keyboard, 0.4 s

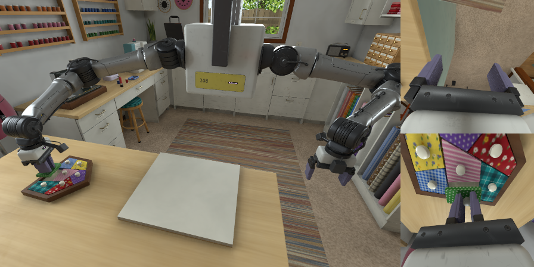R -568 489 531, 0 100 0, 13 0 -99, 15. L 424 460 462, 0 100 0, 97 0 -25, 94. Base. Camera 1398, 0 54 84, 100 -1 0

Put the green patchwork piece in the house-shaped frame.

R> a2 f20 q1 x5
